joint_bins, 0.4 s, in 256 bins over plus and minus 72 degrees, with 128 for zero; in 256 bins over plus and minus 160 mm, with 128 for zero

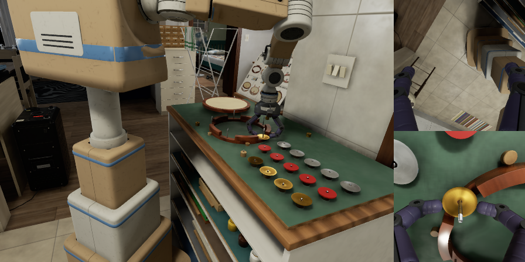R joints 81 63 -114 89 -58 -4 11, 336 -470 907, 0 0 -100, -26 96 0, 44, tips 0 -30 130, 0 30 130. L joints -10 146 23 126 -53 44 -111, 293 340 1244, 0 0 -100, 0 -100 0, 126, tips 0 75 146, 0 -74 147. Torso joints 642. Base. Camera -533 -633 1290, 81 43 -40, 47 -88 3

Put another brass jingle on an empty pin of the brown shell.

132 131 129 133 123 128 129 91 128 128 128 128 128 128 128 128 128 128 128 128 128 255 128 128 128 128 128 128 128 128 128 128
